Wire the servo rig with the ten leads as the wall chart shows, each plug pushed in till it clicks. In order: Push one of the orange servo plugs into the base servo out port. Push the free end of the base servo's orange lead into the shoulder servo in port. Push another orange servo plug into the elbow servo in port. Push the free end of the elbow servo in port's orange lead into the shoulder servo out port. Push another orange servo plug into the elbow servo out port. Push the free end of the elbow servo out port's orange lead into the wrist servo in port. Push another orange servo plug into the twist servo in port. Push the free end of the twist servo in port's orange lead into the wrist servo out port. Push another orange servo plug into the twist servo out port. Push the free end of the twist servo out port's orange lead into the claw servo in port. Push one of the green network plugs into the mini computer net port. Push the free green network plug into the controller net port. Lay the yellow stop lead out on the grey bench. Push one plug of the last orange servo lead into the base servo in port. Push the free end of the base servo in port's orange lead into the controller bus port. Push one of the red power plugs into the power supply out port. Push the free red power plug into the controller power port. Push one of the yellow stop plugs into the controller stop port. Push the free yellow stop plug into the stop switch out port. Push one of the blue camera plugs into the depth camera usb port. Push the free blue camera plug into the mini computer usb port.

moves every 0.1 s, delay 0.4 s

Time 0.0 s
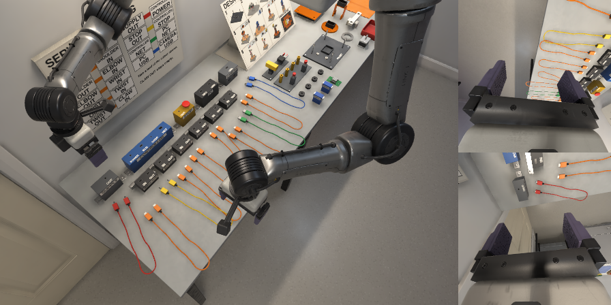C559 R408666351500600500578500438094e420623432 L508680318500600500422500562094e586640344

hold
B500500502
B500500507
B501500514
B501500521
B501500528
B501500534
B501500541
B502500548
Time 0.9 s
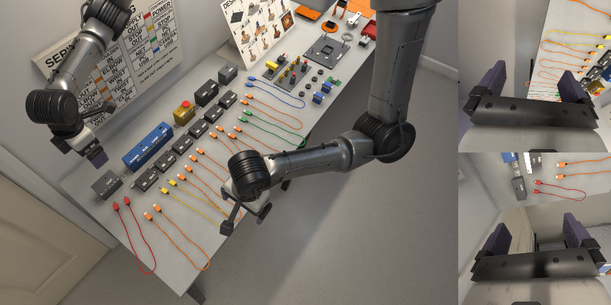C559 R409666349500600500579500439094e420623430 L511680318500600500420500561094e587640345

B502500554
B502499559
B503499564
B503500569
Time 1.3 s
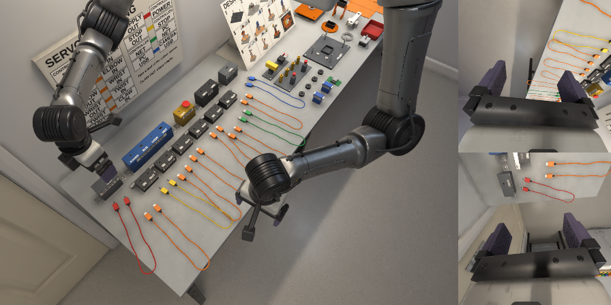C559 R417666337500600500585500447094e420623419 L521680316500600500415500553094e595640350

B503499573
B503499577
B504499580
B504498583
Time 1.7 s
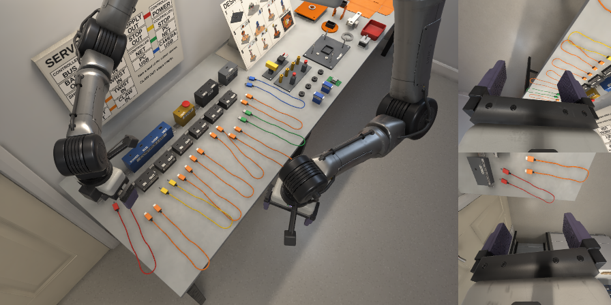C559 R433666319500600500593500462094e422623399 L539680315500600500407500538094e606640361

B503497585
B503498586
B504498587
B504497588
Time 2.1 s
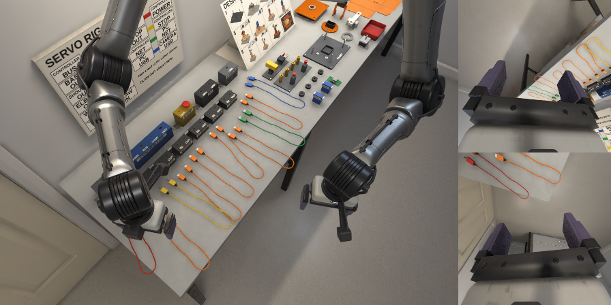C559 R459666298500600500599500484094e430623375 L563680318500600500401500516094e618640378

B503497588
B503497588
B503497586
B502497584
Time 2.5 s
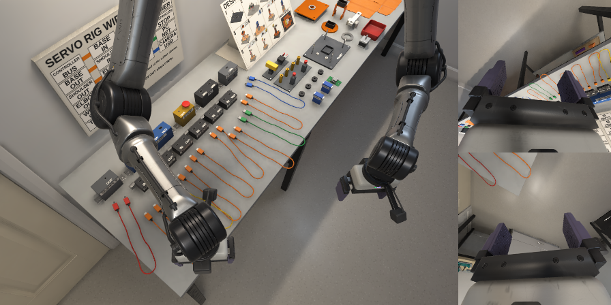C559 R491666283500600500600500508094e444623350 L588680328500600500400500491094e626640400

B502497582
B502497579
B501496575
B501497571
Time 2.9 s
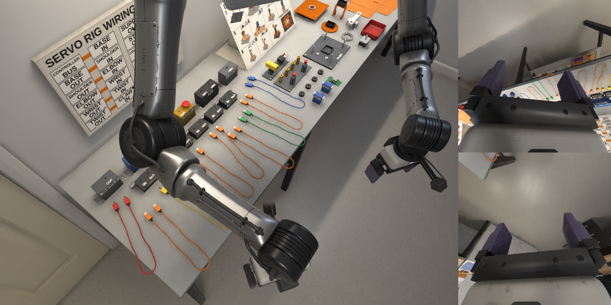C559 R527666276500600500594500533094e465623329 L609680344500600500406500467094e628640423

B501497567
B501498562
B501498556
B500498550
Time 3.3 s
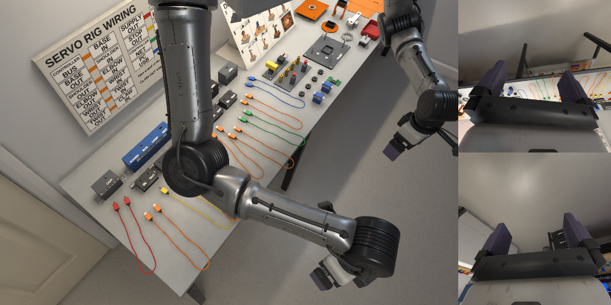C559 R560666279500600500584500554094e487623316 L624680363500600500416500446094e624640445

B500498544
B500498538
B500499532
B500499525
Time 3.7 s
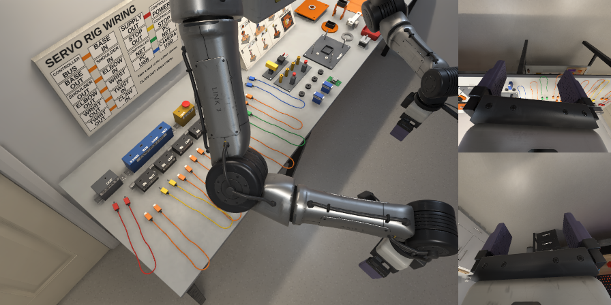C559 R584666286500600500573500569094e506623310 L632680381500600500427500431094e617640461

B500499518
B500500510
hold
hold
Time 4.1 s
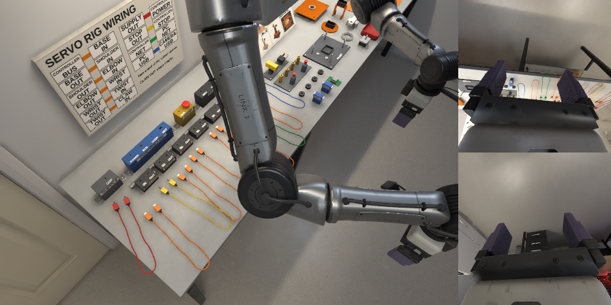C559 R599666293500600500564500576094e518623308 L635680393500600500436500424094e611640471

hold
hold
hold
hold
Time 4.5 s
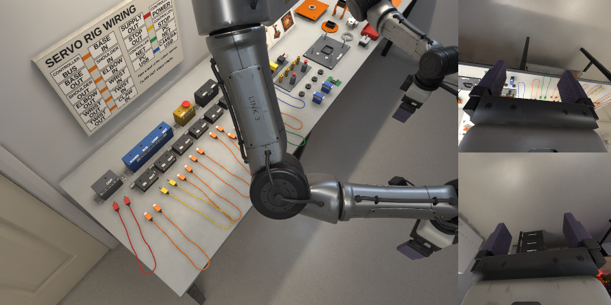C559 R603666296500600500562500579094e522623307 L636680397500600500438500421094e610640474

R498502501
R493508506501499501500
R483518514502497502500e485503498
R470530524504495504500e476503495
R456540533506494506500e466504495
